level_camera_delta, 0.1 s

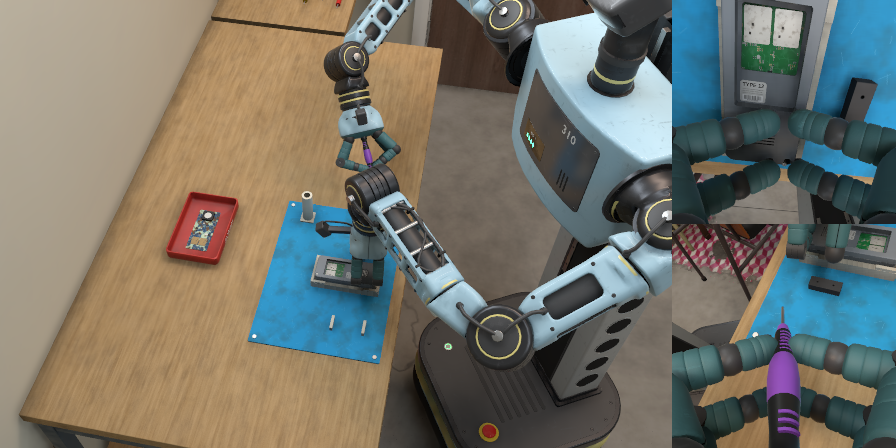R 69 1054 937, 22 66 -71, -97 13 -19, 3, tips 18 -10 107, 19 9 108, -19 5 109, -19 -4 109. L 58 1115 771, 0 100 0, 7 0 100, 4, tips 19 10 109, 19 -10 109, -19 -10 109, -19 10 109. Base. Camera 1135, 0 79 62, 100 0 0

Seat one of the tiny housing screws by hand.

R500500500500500500497t499510491i509485485m500482484r500518483 L500501500500500500501t500501500i500500500m500500500r500500500
